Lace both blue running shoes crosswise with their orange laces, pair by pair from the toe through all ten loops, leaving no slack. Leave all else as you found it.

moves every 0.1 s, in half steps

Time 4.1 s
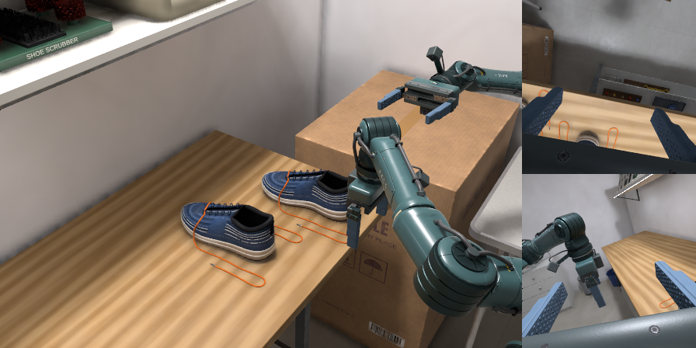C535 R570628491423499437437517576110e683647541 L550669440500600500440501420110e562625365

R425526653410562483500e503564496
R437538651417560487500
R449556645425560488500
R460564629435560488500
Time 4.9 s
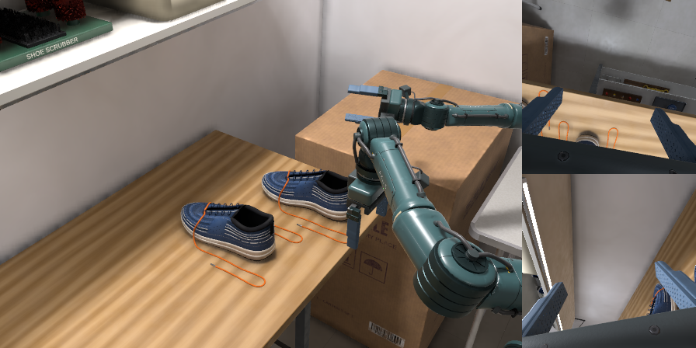C535 R551653546404497529509592539110e678663537 L550669440500600500440501420110e562626366

R513588559470554466500
R528592558469552458500
R546590559466550453500
R559580556462544452500
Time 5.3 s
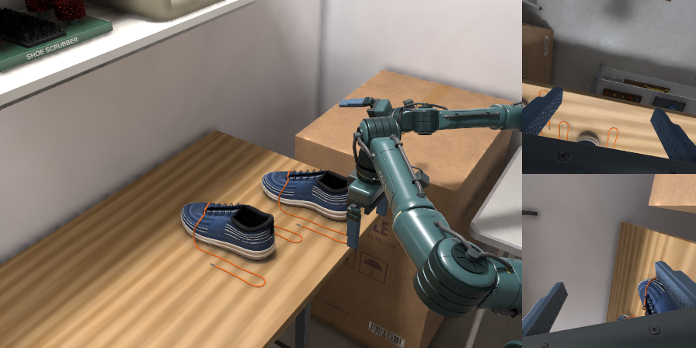C535 R557673559426533559545589506110e672660535 L550669440500600500440501420110e562626366

R563562546459536456500
R562544536456526461500
R558530525453520469500e498474502
R552518514453514477500e503472505
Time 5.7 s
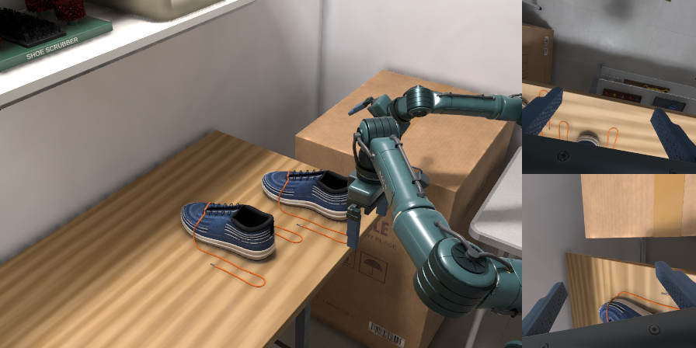C535 R570684567453570555566569469110e670656535 L550669440500600500439501420110e562626366

R544506502452508483500e505472505
R538498493452504487500e503472505
R531490485453502491500e504476503
R527488476452502495500e502480502
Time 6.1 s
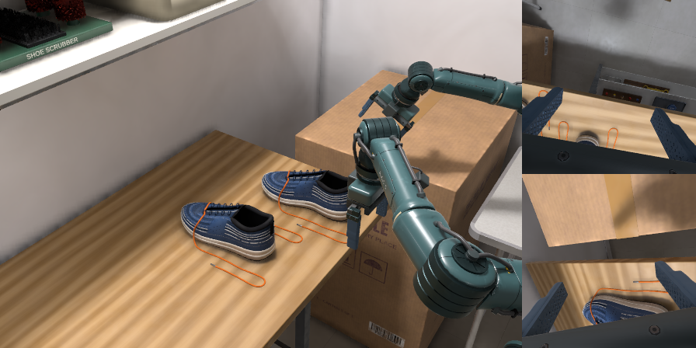C535 R578684566463589528570546446110e671650536 L550669440500600500440501420110e562626366

R522486469454500498500e500482502
R519486465453498499500e500488502
R515486462455498500500e500492500
R511484461457500500500e496492499
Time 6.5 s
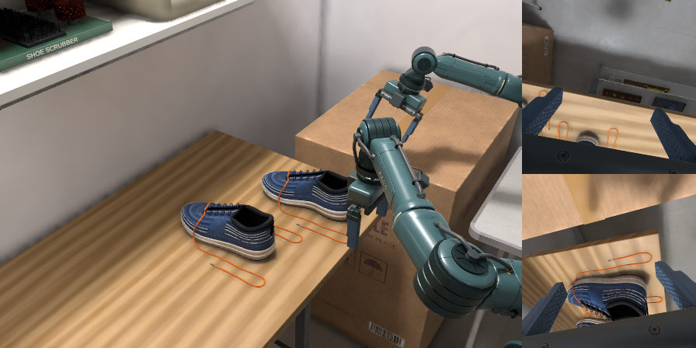C535 R582681559464593496571525434110e671647536 L550669440500600500440501420110e562626366

R507484461459500501500e494492499
R507486463462500499500
R506488467465500500500
R506488469469500500500
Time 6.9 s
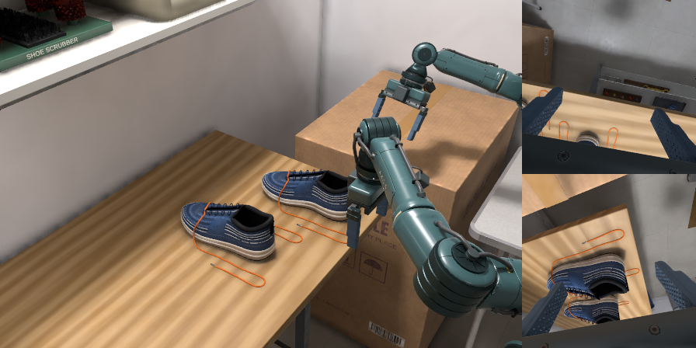C535 R584677551464588470571505430110e670647535 L550669440500600500440501420110e562626366

R505488472474498499500e496498497
R504488478478498500500e496496497
R503488482482500501500e496500499
R503492486486500499500e498500500
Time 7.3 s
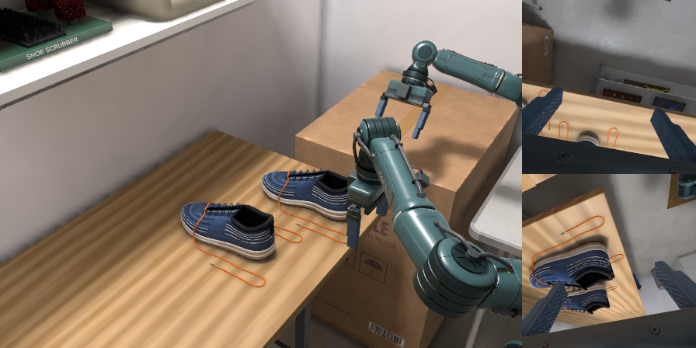C535 R585675546464581455571493430110e669647535 L550669440500600500440501420110e562626366

R501494492490500500500
R501496496
hold
hold
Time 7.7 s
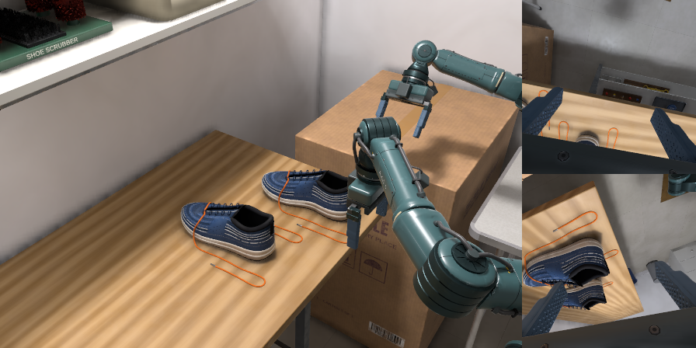C535 R585674544464579451571490431110e669647535 L550669440500600500440501420110e562626366

hold
B503500499
B511502497
B523504494
B535506491
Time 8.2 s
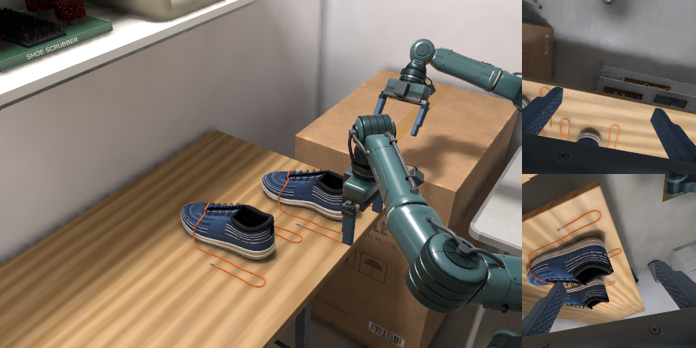C535 R583673547463579452571490430110e666647537 L546669443500600501439500421110e557626369

B546508489
B554509487
B560510485
B563510483
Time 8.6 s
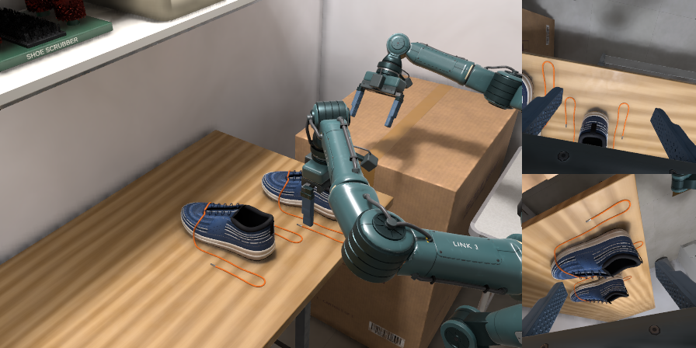C535 R568674562461579453568490427110e651647548 L527669459500600500436501423110e536626384

B564511483
B563511484
B560510485
B554509486
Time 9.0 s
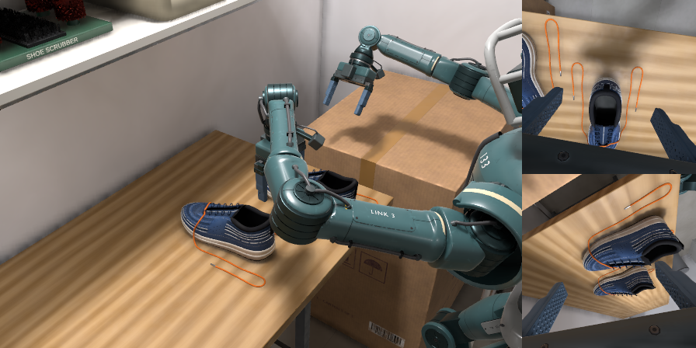C535 R550674580459579455564490424110e633647562 L505669479501600500432501427110e510626404

B546507488
B535506491
B524504494
B512502497
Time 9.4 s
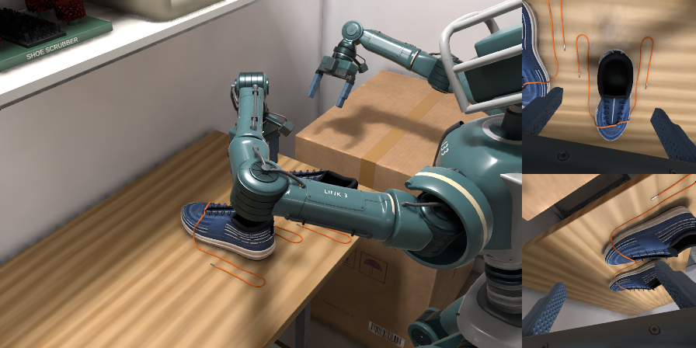C535 R541674592458579456562490422110e623647571 L492669492501600500430501429110e495626417

hold
hold
hold
hold
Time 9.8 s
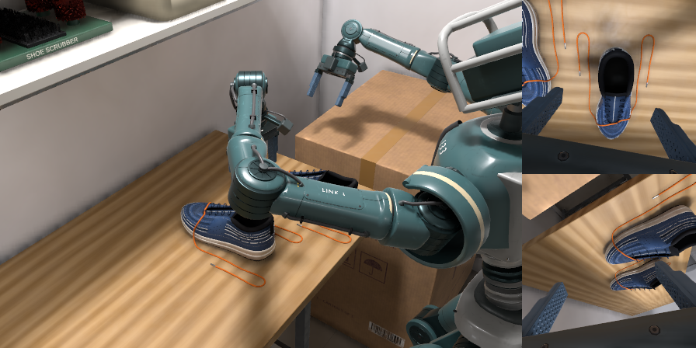C535 R541674592458579456562490422110e622647572 L492669492500600500430501429110e495626418

hold
hold
R500500500500500500460 L505500505500506500460
R500500500500500500460 L524502527500536500460
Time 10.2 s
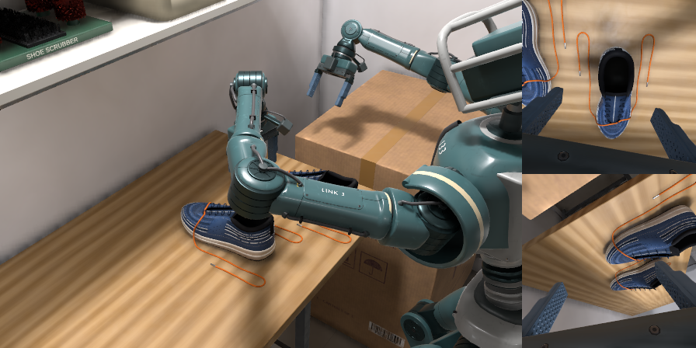C535 R541674592458579456562490422107e622647572 L493669493500600500429501430110e495626418

R500500500500500500460 L547506552500568500460
R502500500500500500460 L559506564500584500500
R502500500500500500460 L561506564500588500500e510498569
R500500500500500500460 L559506564500588500500e514496568
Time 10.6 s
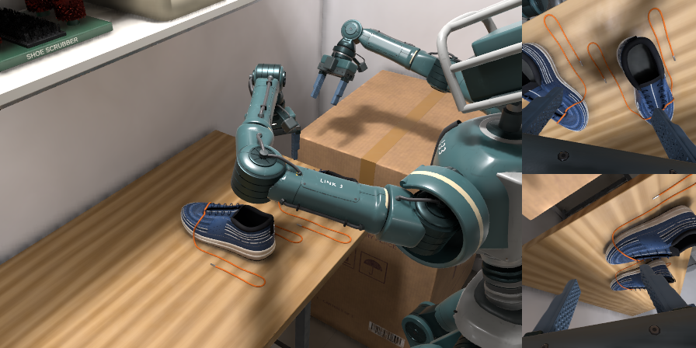C535 R541674592458579456562490422071e623647572 L504670505500600500402500479106e496626430

R500500500500500500460 L559506564500588500460e516500568
R500500500500500500460 L559506564500588500460e519504571
R502500500500500500461 L559506564500586500460e524504569
L559508564500586500460e528506570
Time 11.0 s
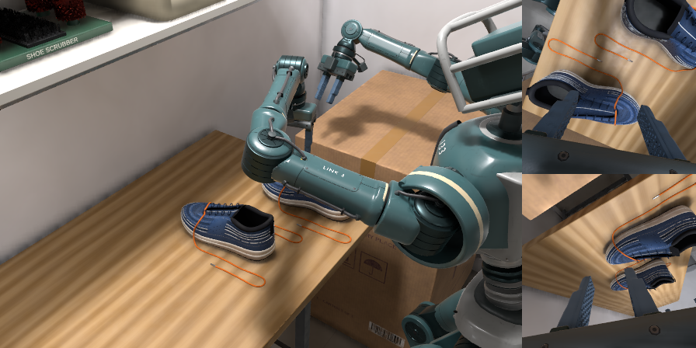C535 R541674592458579456562490422035e623647572 L517671518500600499410500543070e500626446

L559506564500586500466e530506567
L559506564500588500500e536508570
L559506564500588498500e539508564
R502502502 L559506564500588498500
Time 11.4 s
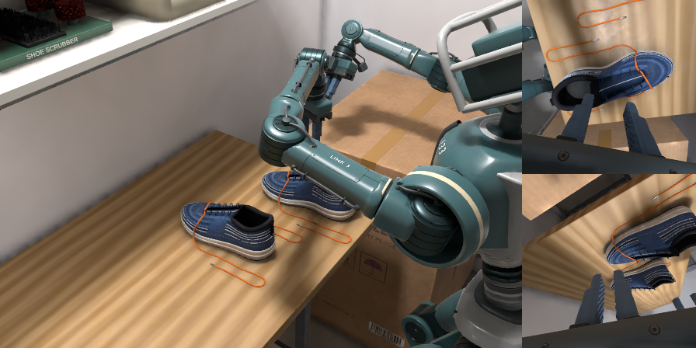C535 R541674592458579456562490422014e623647572 L530673532500600499454501589036e508628461

L559506564502588500500
L559508564502586500500
L559506564500586500500
L557506564500588500500e569500557
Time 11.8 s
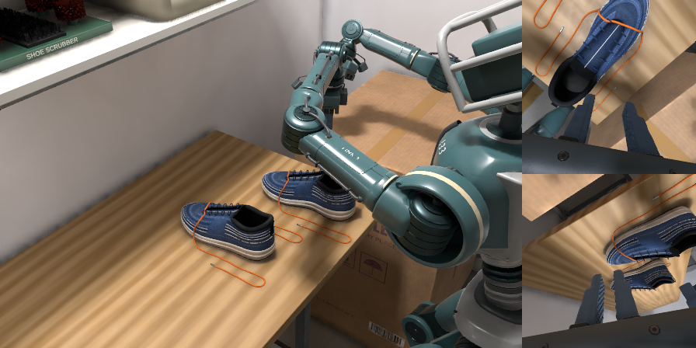C535 R541674593458579456562490422014e623647572 L543674546500600499517501599036e520630475

L554506559500582500500
L534502537502552500500
hold
L498500500
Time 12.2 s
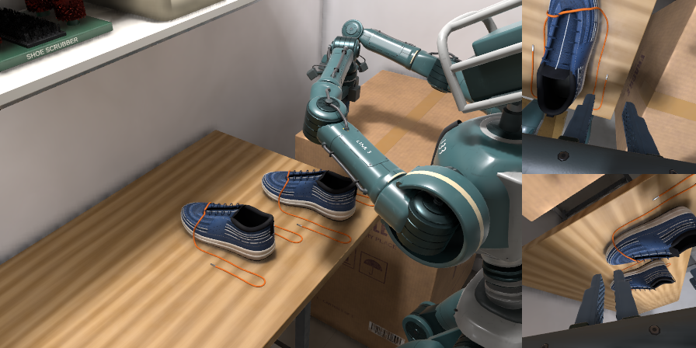C535 R541674593458579456562490422014e623647572 L550675554500600500554500584036e530630482

hold
R502500500
B508504499
B519509498
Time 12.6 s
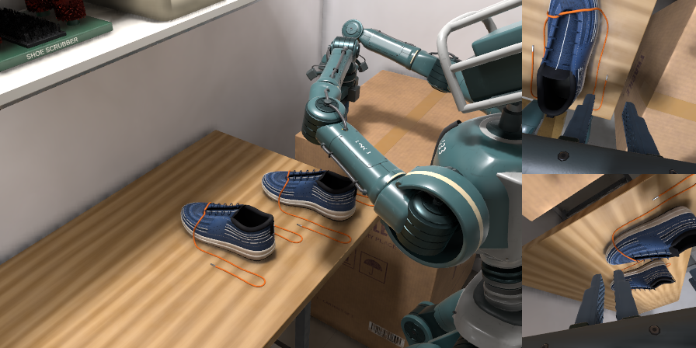C535 R541674593457579456562490422014e622647572 L550675554500600500553500585036e528630482

L496502501 B526512497
R496504501498500500500 B521510498
B510505499
hold
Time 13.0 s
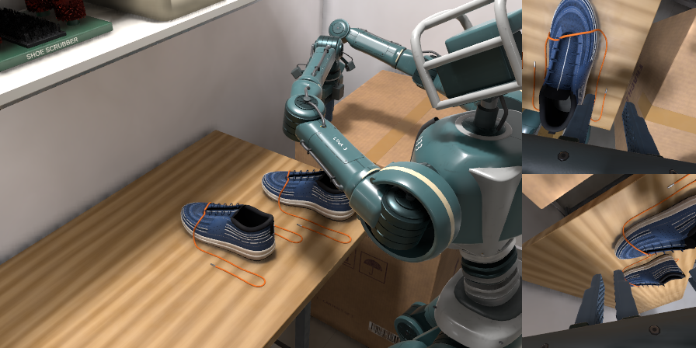C535 R532674597457579456562489422014e614647575 L541675558500600500554500584036e520630486

hold
hold
hold
hold
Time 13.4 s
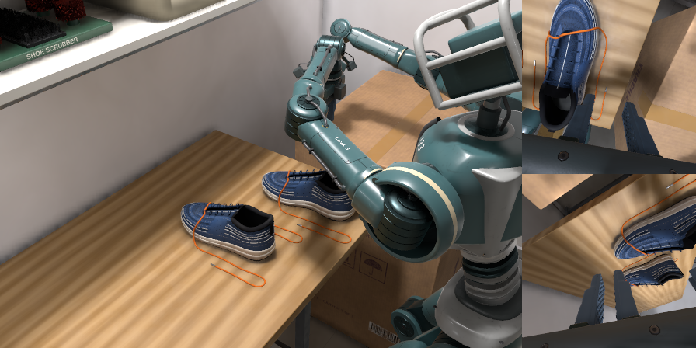C535 R533674596457579456562490422014e615647575 L542675558500600500554500584036e520630486

L518534491500500500488
L535568484
L542584481
L542580483
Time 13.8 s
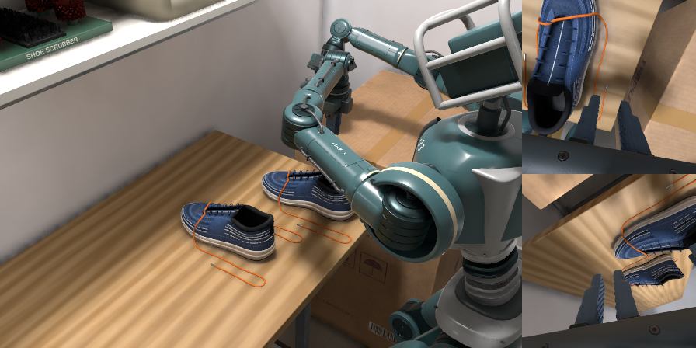C535 R533674596457579456562490422014e615647575 L548686555500600500554500584024e518636485

L542582481e496534501
L542582481
L542580481
L540578481
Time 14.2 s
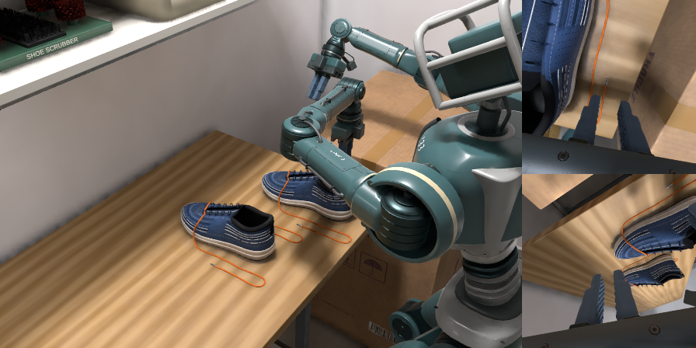C535 R533674596457579456562490422014e615647575 L557704551500600500554500584024e518645486

L532576483
L523570486
L510564488e500528498
L502554490
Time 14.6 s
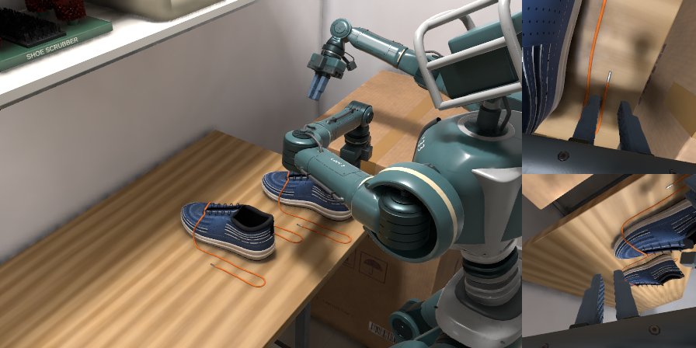C535 R533674596457579456562490422014e614647575 L562719547500600500554500584024e519653486

L497530495
hold
L500500500
hold
L500502500500500500488
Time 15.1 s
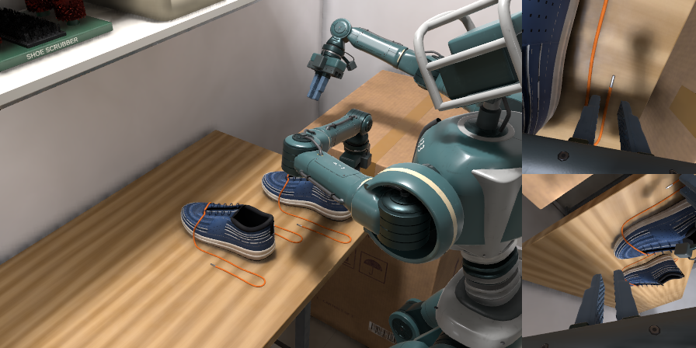C535 R533674596457579456562490422014e614647575 L561723547500600500554500584024e518654486

L498508500497500504500
L498516498495500505500
L500518498495500503500
L500518500
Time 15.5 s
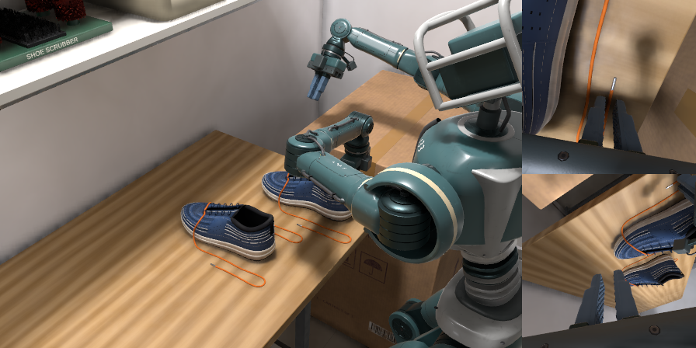C535 R533674596457579456562490422014e614647575 L561726547498600497554503584012e520656487

L500512500
L500506500500500500488
hold
hold
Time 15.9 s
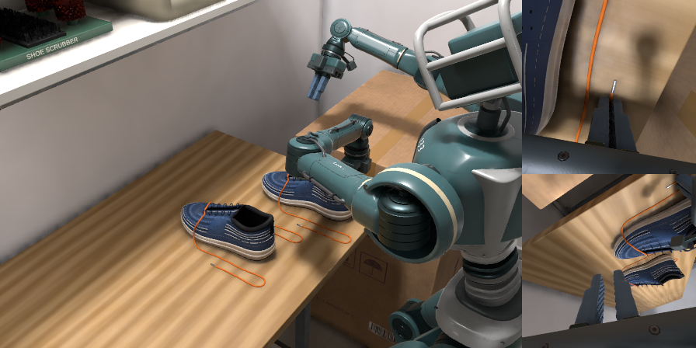C535 R533674596457579456562490422014e614647575 L561728547498600497554503584003e521657487

hold
hold
L500502500
hold
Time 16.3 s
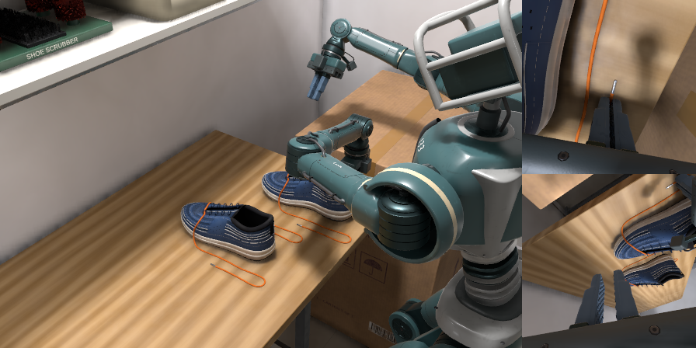C535 R533674596457579456562490422014e614647575 L561728547498600497554503584002e521657487

L500504500
hold
hold
L500502500
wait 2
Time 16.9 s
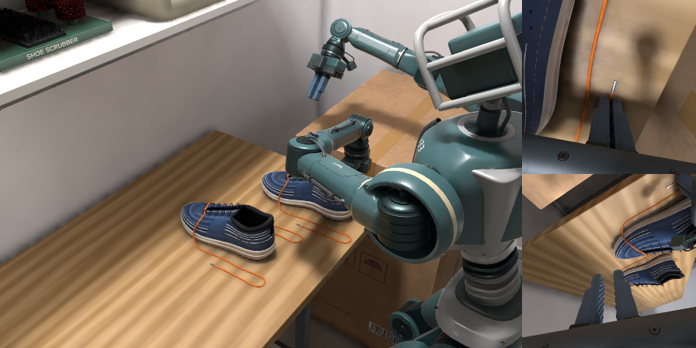C535 R533674596457579456562490422014e614647575 L561728547498600497554503584002e521657487

L500448500
L498394502
L489376506502496500500e485430495
L475386512506494499500e483434491
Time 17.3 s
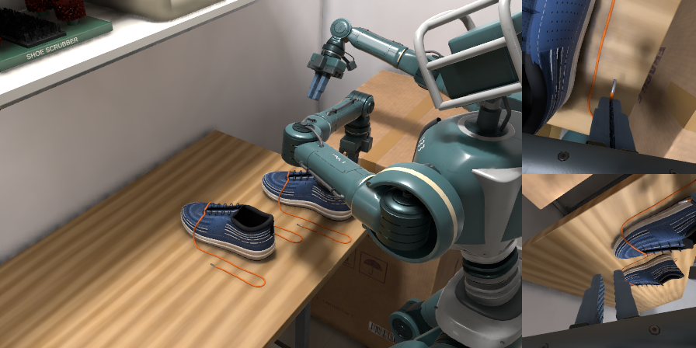C535 R533674596457579456562490422014e614647575 L560707547498600499552502585002e518648487

L452398526510490500500
L430410538514486501500
L412420549520482502500
L400428555524480502500
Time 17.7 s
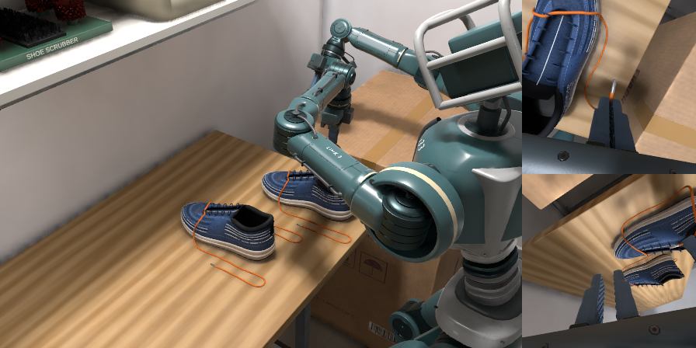C535 R533674596457579456562490422014e615647575 L544688556497599511543492590002e514638483

L396430556524480502500e485468483
L394430554524480502500e490470488
L398432546524478504500e492474488
L400436532522476504500e490478488
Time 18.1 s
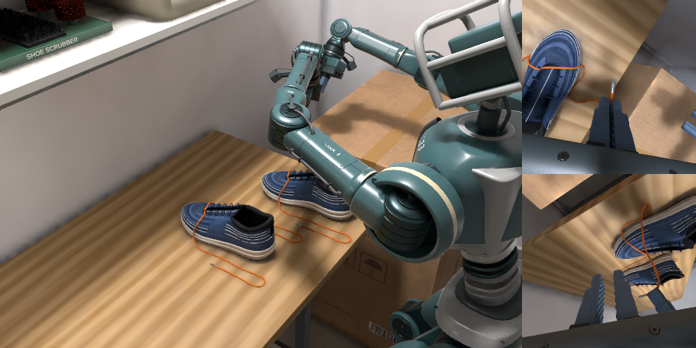C535 R533674596457579456562490422014e615647575 L522673567492596527528477593002e511632480

L409444499520472502500e468478466
L414456460516466499500e443480436
L421468420514462499500
L426476395511458498500
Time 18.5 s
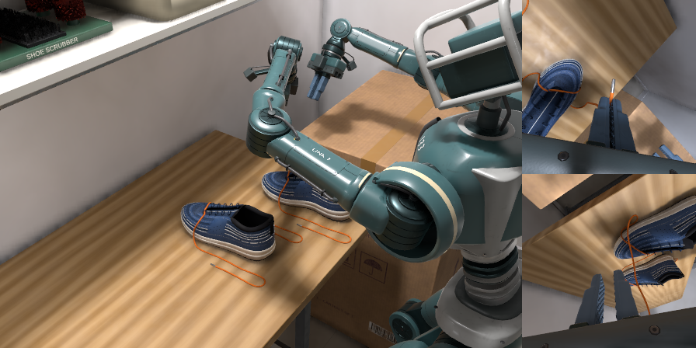C535 R533674596457579456562490422014e614647575 L503665556484592535504465594002e500628467

L428480383509456498500
L431480379509456498500e446490384
L431480377509456498500e458490384
L431480377507456495500e468498386
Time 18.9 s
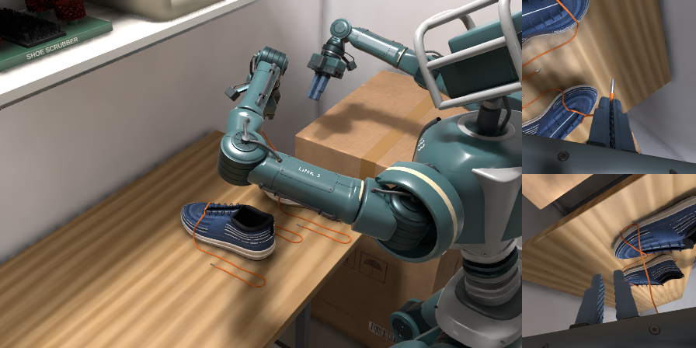C535 R533674596457579456562490422014e614647575 L488660531474590535473458587002e488626442

L429480379507456495500e478504388
L429482379509456496500e488504392
L431488379507456495500
L431494379503456492500
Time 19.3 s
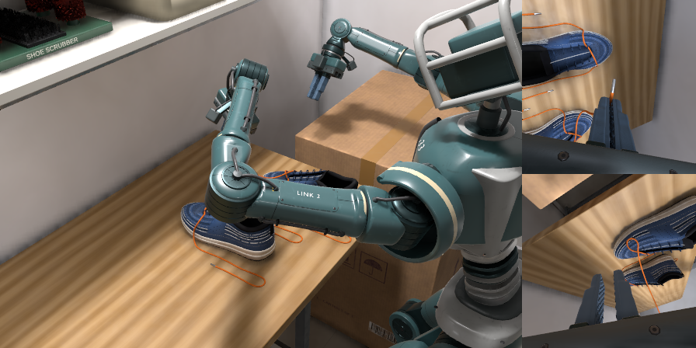C535 R533674596457579456562490422014e614647575 L473657505467589531445455570002e485628418

L430502381502456490500
L430514383498456487500
L430526383495458483500
L430536383494458479500e513520439
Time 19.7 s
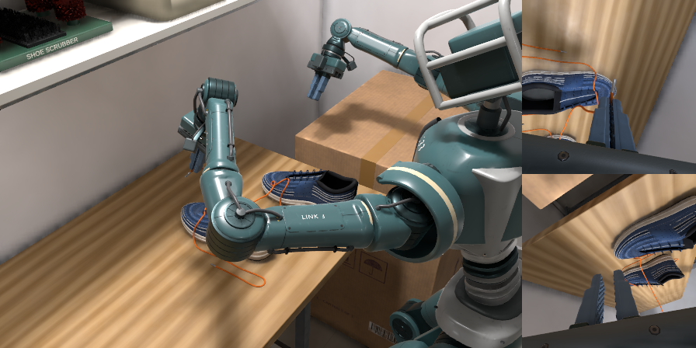C535 R533674596457579456562490422014e615647575 L457660480469593520421463549002e486633400

L432542386492458476500e513518450
L435540390492460478500e514516456
L456522417498464489500
L481494448506468503500
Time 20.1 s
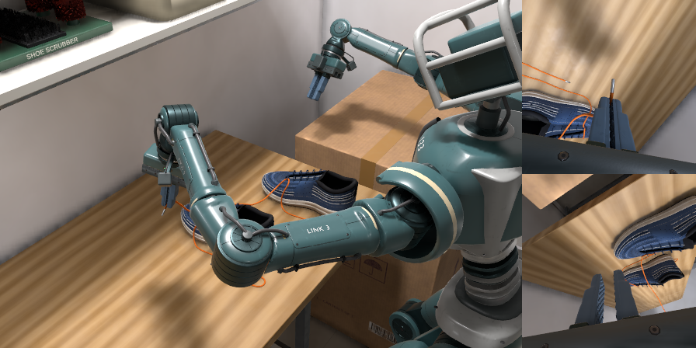C535 R533674596457579456562490422014e615647575 L446666460476597509407474525002e489637390

L516456493516476521500
L545426531526482537500
L562414560537484543500
L569416576545486543500
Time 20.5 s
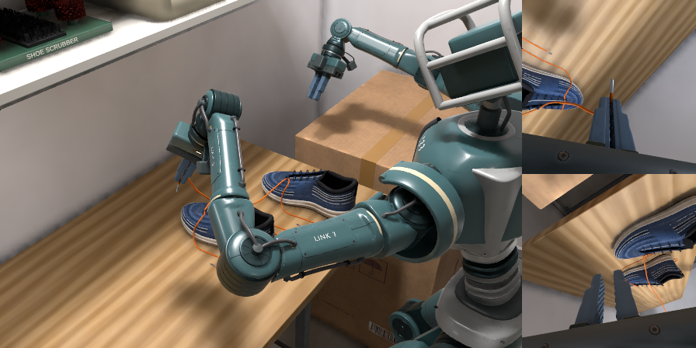C535 R533674596457579456562490422014e614647575 L456651467450583525415448503002e492636385

L571428588549486531500
L574442597552486518500e488474532
L578468604547486499500
L582494607539488479500
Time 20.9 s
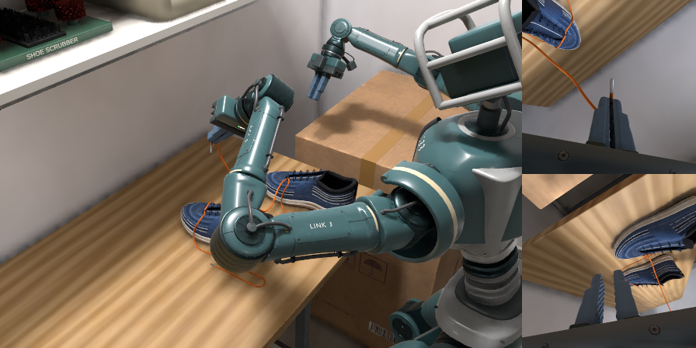C535 R533674596457579456562490422014e614647575 L473641488440567544420445475002e489631392

L578516606529486465500
L572528603522482457500
L560546593511474453500e489480606
L548562582497464451500
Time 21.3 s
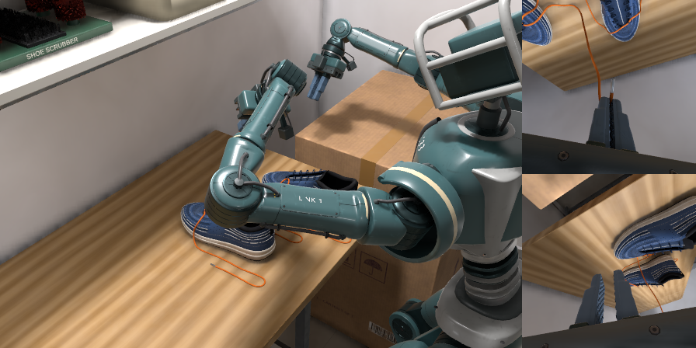C535 R533674596457579456562490422014e615647575 L487649508456578544414476456002e485627413

L534574569483456448500
L526582560475450447500
R497506493 L522584557473448448500
R495514485 L526586558475446451500
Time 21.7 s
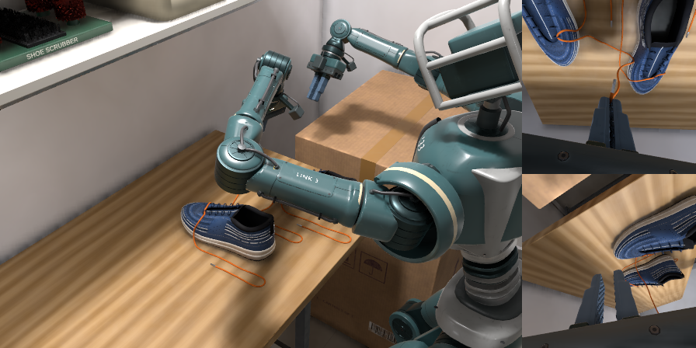C535 R533675595457579456562490422014e615647575 L493666522480597515431496428002e487628439

R492524478 L530584558479448459500
R491530474 L532580559485448469500e527532582
R489534472 L534578557492448478500e528532570
R489532472 L536576558496448487500e528536558
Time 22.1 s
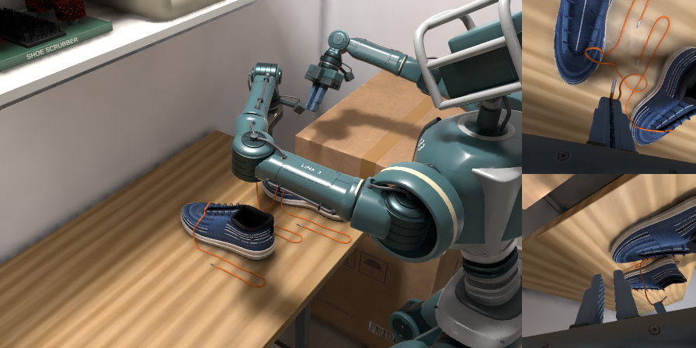C535 R530681590457579456562490422014e617652576 L500684534499600500463500407002e492636458

R489532470 L540578558499448494500e531534554
R489534470 L538574556502450500500e531532551
R489532470500502500500 L534564547502460502500
R489532470 L528554538502472500500
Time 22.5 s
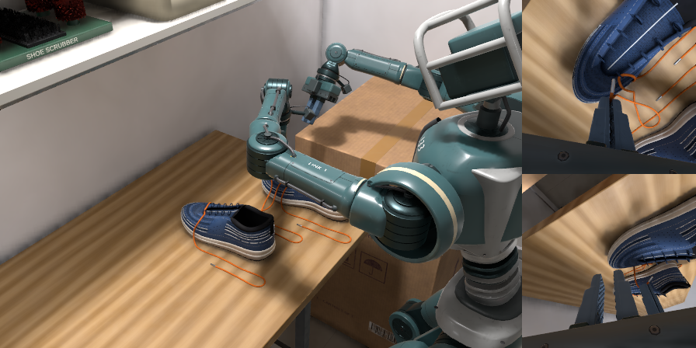C535 R528688583457579457561490421014e619656576 L508699545500600500496500400002e499643469

R489532472 L519540528502484500500
R489532472 L513530519
R493518482 L504516509500500500500
R497506493
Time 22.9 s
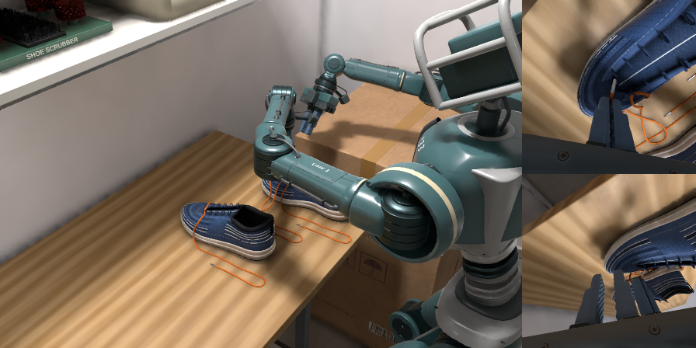C535 R526694579457579457561490421014e619660576 L511704549500600500500500400002e503647473

hold
hold
hold
hold
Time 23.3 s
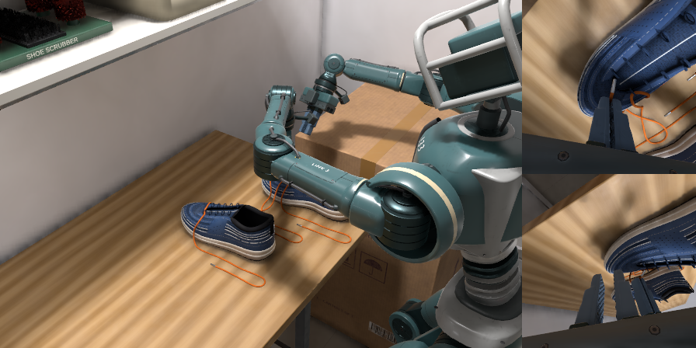C535 R526693579457579456561490421014e619660576 L511704549500600500500500400002e503647473

hold
hold
hold
hold
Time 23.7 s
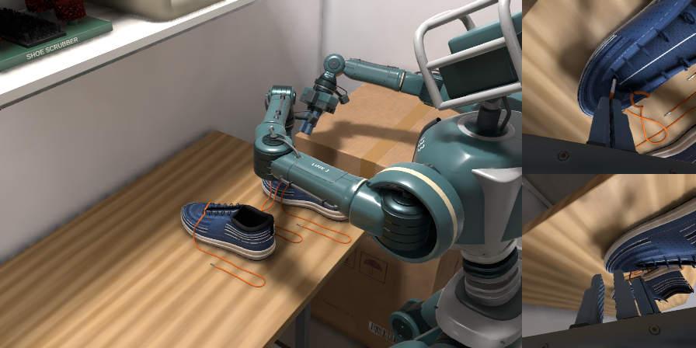C535 R526693579457579456561490421014e619660576 L511704549500600500500500400002e503647473

hold
hold
L500510500501494508500
L498520500499490514500
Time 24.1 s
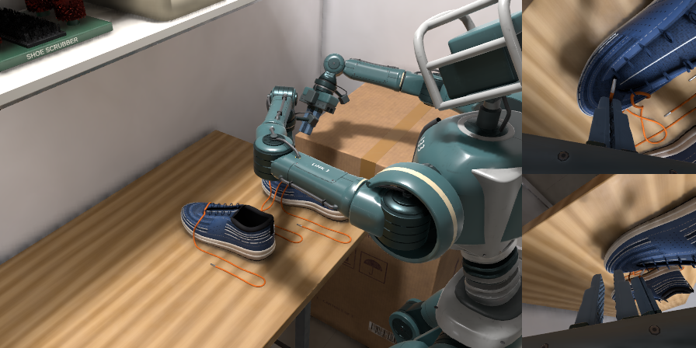C535 R526693579457579456561490421014e619660576 L510706549497600500503500400002e503647473

L500518500500494510500
L502508500
L505502497
L509502496
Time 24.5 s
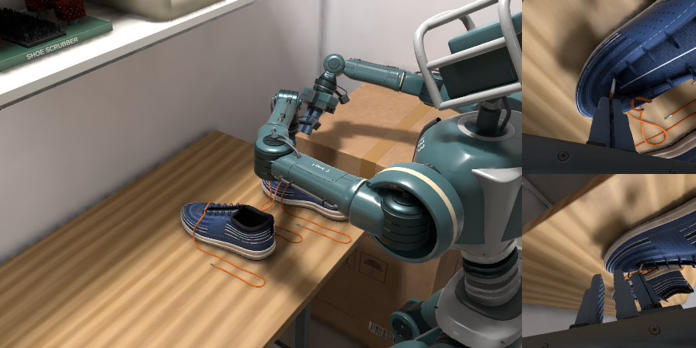C535 R526693579457579456561490421014e619660576 L511707548494600500504500400002e503648474

L509502498
L508504499
hold
L502502500500498502500
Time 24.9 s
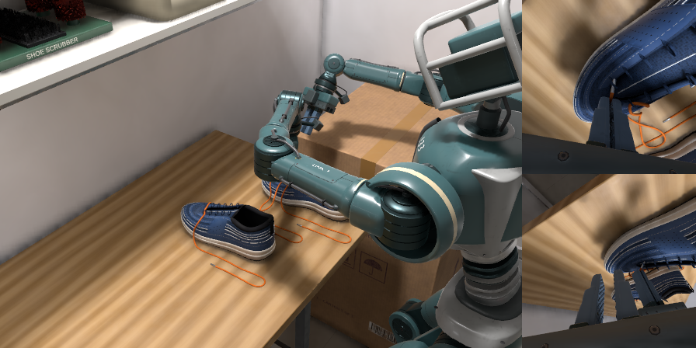C535 R526693579457579456561490421014e619660576 L513708548494600500504500400002e503648474

L500500498498490512500
L498500498494482523500
L501500496493478527500
L501502496495476528500
